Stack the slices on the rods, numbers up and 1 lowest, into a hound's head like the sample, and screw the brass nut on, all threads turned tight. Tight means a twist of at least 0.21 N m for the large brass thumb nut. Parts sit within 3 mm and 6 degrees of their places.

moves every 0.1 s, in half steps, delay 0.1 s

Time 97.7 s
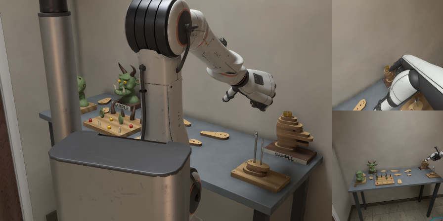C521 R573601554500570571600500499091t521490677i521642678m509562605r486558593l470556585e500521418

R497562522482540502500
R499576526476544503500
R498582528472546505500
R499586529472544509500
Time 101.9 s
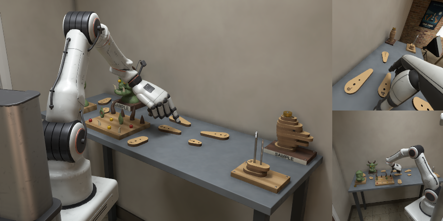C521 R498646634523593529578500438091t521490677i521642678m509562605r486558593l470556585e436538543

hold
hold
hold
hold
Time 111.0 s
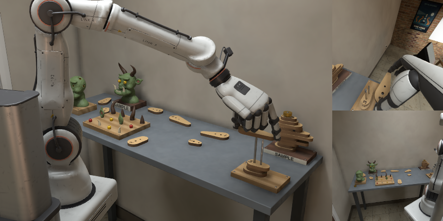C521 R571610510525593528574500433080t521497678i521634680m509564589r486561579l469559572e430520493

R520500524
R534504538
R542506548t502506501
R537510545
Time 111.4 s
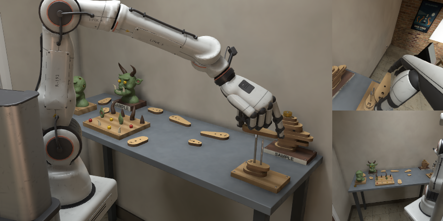C521 R576611516525593528574500433080t521497678i521634680m509564589r486561579l469559572e435521494

R524512531
R513512516t500506501
R504510508t499506501
R501506503
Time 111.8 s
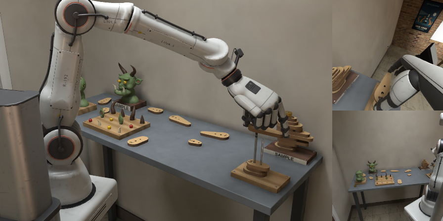C521 R581614522525593527574500433080t523497678i521634680m509564589r486561579l469559572e443522497

R497506501
R498506499
R498504499
R498502499
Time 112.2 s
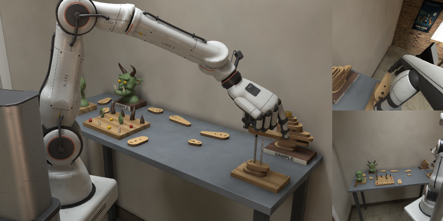C521 R581616522525593528574500433080t522497678i521634680m509564589r486561579l469559572e444522497

hold
R497500501
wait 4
R497498501
R496498502
hold
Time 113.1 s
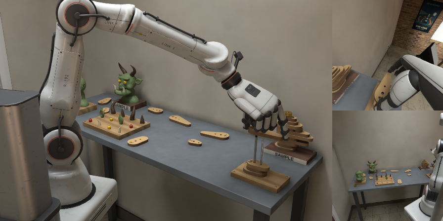C521 R581616522525593528574500433080t522498678i521634680m509564589r486561579l469559572e444522497

hold
hold
R500506500
R500516500502498501500
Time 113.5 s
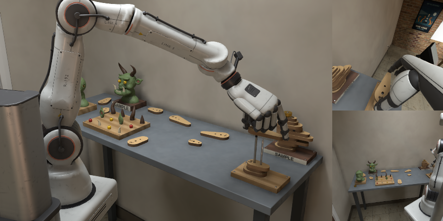C521 R581616523525593528574500433080t522498678i521634680m509564589r486561579l469559572e444522497

R498524499
R497526501
R497530501
R497536501
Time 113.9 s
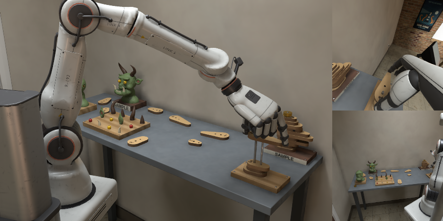C521 R581622523524593528575501434080t522498678i521634680m509564589r486561579l469559572e446523498

R497548501
R497556501
R497560501
R497560501
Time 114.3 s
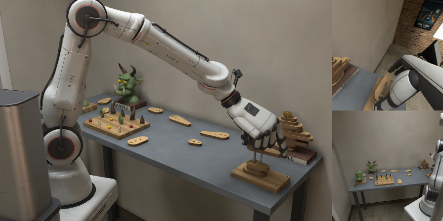C521 R581632522524593528575501434080t522498678i521634680m509564589r486561579l469559572e450524499

R497548501
R496536502
R497522501
R497514501t500504501
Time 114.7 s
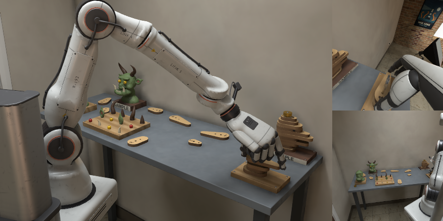C521 R581643522524593528575501434080t522498678i521635680m509564589r486561579l469559572e456526500

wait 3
Rt500503500i500494501
Rt500501500i500498500
R497498501t500499500i500501500
R496496499t500499500i500501500
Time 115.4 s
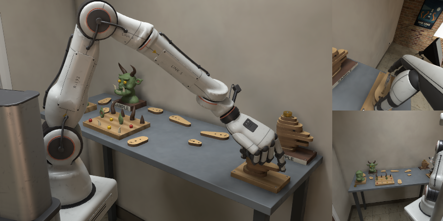C521 R581644523525593528575500434081t522498678i521636679m509564589r486561579l469559572e456526501

R490488490t500498500i500501500
R482482480t500497500i500501500
R472478471t500495499i500506499m500499502r500499502l500499502
R465472463t500493498i500508498m500499508
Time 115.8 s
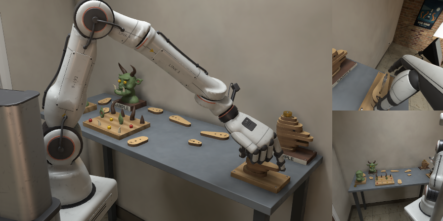C521 R579642521525593528575500434084t522495678i521638679m509564589r486561579l469559572e453525499

R460456460504498498500t500492498i500507498m500497511r500497508l501497507
R457440463506492495500t500494498i500505498m500499510r500498506l501498505
R462434478510488492500t500496499i500503499m500500507r500496506l502497505
R470436498515486493500i500503499m500501505r500498505l501499506
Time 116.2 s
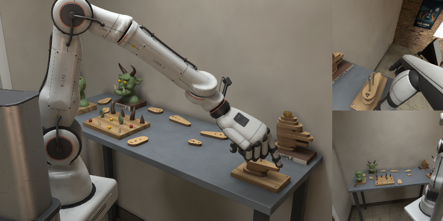C521 R570631512527591532577500436096t522486676i521644678m509561601r486558587l469556578e435521494

R475446515515488493500t500499500m500500503
R480458522513488492500r500500503
R483470525512488494500r500501502
R486478524513490495500r500501502
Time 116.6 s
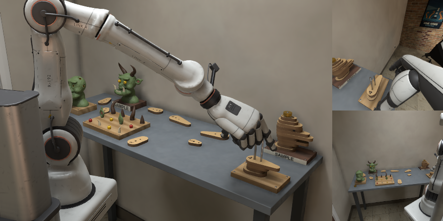C521 R565620516528585544583501444098t522485675i521647677m509562605r486556592l470555584e425520492

R487484525512492496500
R487486523509492497500
R487488523509492497500
R487490523509492497500
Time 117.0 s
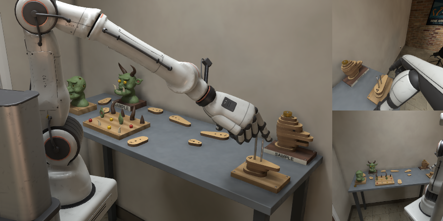C521 R562616521528581552586503450098t522485675i521647677m509562605r486557593l470555584e421520492

R488490521509492497500
R490490522509492497500
R488490524511492495500
R486492527511492495500
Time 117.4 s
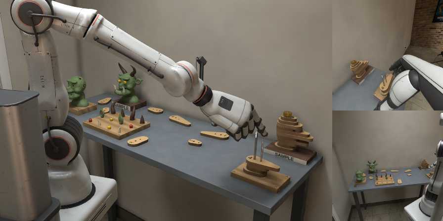C521 R560614525527577558589503454098t522485675i521647677m509562605r486557593l470555584e420521492

R483492532512488496500
R479490541517484497500
R472488558522478496500
R464486577525470495500
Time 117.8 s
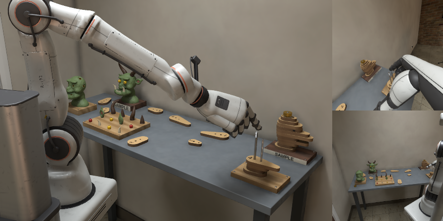C521 R557612533524570567593505462098t522485675i521647677m509562605r486557593l470555584e418521492

R458486595521464498500
R456488606516458501500
R453490613508452506500
R454492612503450507500
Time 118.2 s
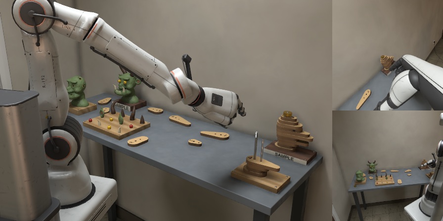C521 R547609553506559581599507488099t522485675i521647677m509562605r486557593l470555584e422520492

R454494616501450506500
R455498615500450507500
R452500618500450507500
R454502616500452507500
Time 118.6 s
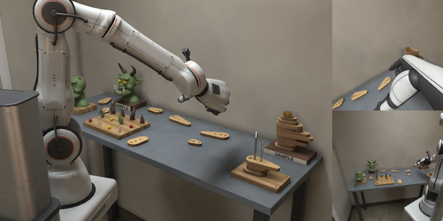C521 R535608578474558577596511525099t522485675i521647677m509562605r486557593l470555584e433521494

R452504618498450506500
R454508619498452506500
R453510621499454504500
R451512617496454502500
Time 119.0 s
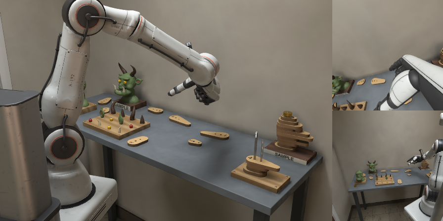C521 R522609607442558558578516561099t522485675i521647677m509562605r486557593l470555584e454526507

R449514620489454495500
R446516621483454486500
R448518614480458476500
R448520610479460471500
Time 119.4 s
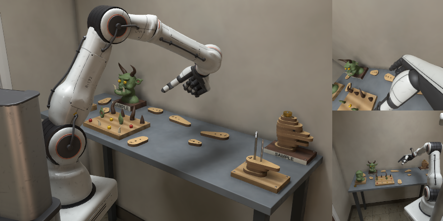C521 R511613631431566528552520583099t522485675i521647677m509562605r486557593l470555584e464536524

R447528604481462467500
R445536603483462464500
R447548594486466464500
R448556586490468466500
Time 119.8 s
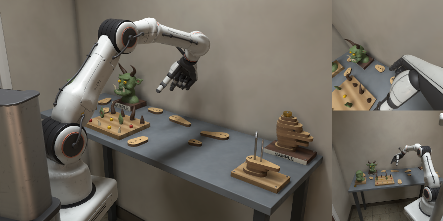C521 R501619650442582500533523591099t522485675i521647677m509562605r486557593l470555584e465545539

R457558565494476474500
R469552544497484483500
R481538524498494492500
R486530513501498496500
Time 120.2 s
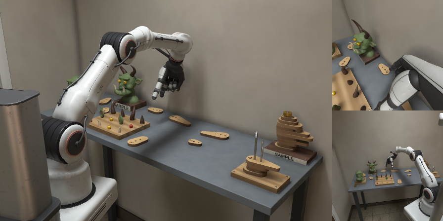C521 R493633665461591484519525595099t522485675i521647677m509562605r486557593l470555584e463557554

R492518504
hold
hold
hold
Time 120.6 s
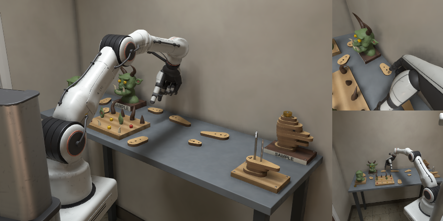C521 R491637666462591484519524595099t522485675i521647677m509562605r486557593l470555584e462557554

hold
hold
R501498496
hold
R501498496
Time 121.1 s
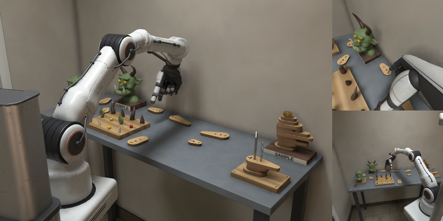C521 R491636666462591484519524595099t522485675i521647677m509562605r486557593l470555584e462557554

hold
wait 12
R497500501
R490508510
R481520521
